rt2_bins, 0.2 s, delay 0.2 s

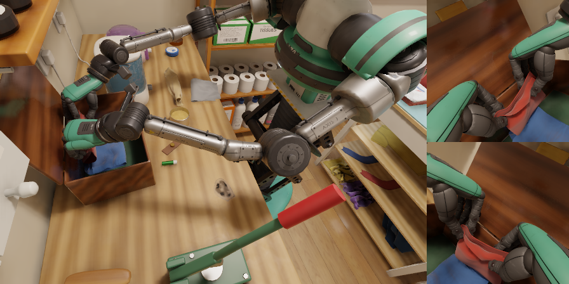R 717 -46 132, 21 28 -94, 89 34 30, 3, tips 16 35 125, 22 54 127, 4 52 126, -13 48 122, -28 49 109. L 707 37 135, 24 -27 -93, -92 25 -31, 0, tips 17 -37 126, 24 -53 127, 6 -50 127, -13 -47 122, -28 -48 109. Base. Camera 547 470 614, -28 -57 -78, -94 33 10

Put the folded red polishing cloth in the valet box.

0 125 128 120 128 134 128 255 128 128 128 128 128 128 128 128 128 128 128 128 128 128 128 125 127 120 127 136 128 255 128 128 128 128 128 128 128 128 128 128 128 128 128 128 128 128 128 128
